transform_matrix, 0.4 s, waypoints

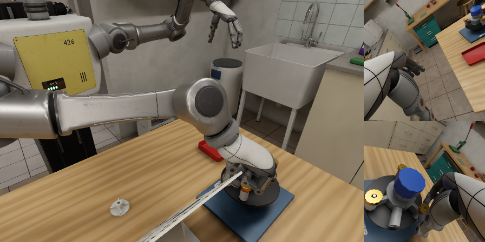R 802 54 109, 1 0 -100, 89 46 1, 12, tips 16 31 122, 18 70 124, 7 48 68, -11 45 61. L 443 507 293, 0 0 -100, -100 0 0, 104, tips 9 10 133, 25 -112 135, 6 -113 135, -11 -113 131. Base. Camera 899 -278 477, -55 65 -53, 76 65 0
right matrix: -0.455 0.890 0.008 0.802 0.890 0.455 0.001 0.054 -0.003 0.008 -1.000 0.109; gripper: 0.012; thumb: 0.016 0.031 0.122; index: 0.018 0.070 0.124; middle: 0.007 0.048 0.068; ring: -0.011 0.045 0.061
left matrix: 0.000 -1.000 -0.002 0.443 -1.000 0.000 -0.002 0.507 0.002 0.002 -1.000 0.293; gripper: 0.104; thumb: 0.009 0.010 0.133; index: 0.025 -0.112 0.135; middle: 0.006 -0.113 0.135; ring: -0.011 -0.113 0.131
base: 0.000 0.000 0.000

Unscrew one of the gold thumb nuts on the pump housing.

right matrix: -0.452 0.892 0.007 0.802 0.892 0.452 0.001 0.053 -0.003 0.007 -1.000 0.108; gripper: 0.017; thumb: 0.016 0.028 0.122; index: 0.017 0.074 0.123; middle: 0.007 0.048 0.069; ring: -0.011 0.045 0.062
left matrix: 0.000 -1.000 -0.003 0.443 -1.000 0.000 -0.002 0.507 0.002 0.003 -1.000 0.292
